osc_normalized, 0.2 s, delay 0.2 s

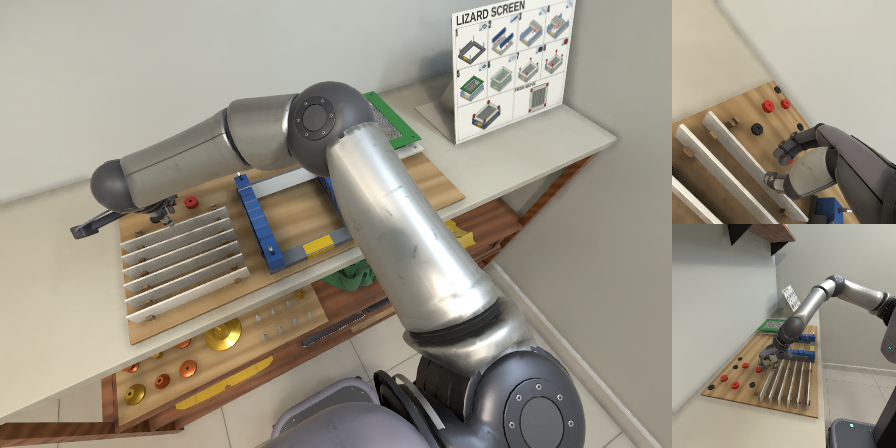R 566 116 951, -1 0 -100, 100 0 -1, 18, tips 13 24 104, 20 55 105, 5 54 105, -8 34 55. Base. Head -27 56. Camera 115 -33 1415, 50 -25 -83, -45 -89 0

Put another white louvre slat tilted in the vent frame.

[0.001, -0.004, 0.000, 0.000, 0.000, 0.000, 0.56, 0.000, 0.000, 0.000, 0.000, 0.000, 0.000, 0.000, 0.000, 0.000, 0.000, 0.000, 0.000, 0.000, 0.000, 0.000, 0.000, 0.000]
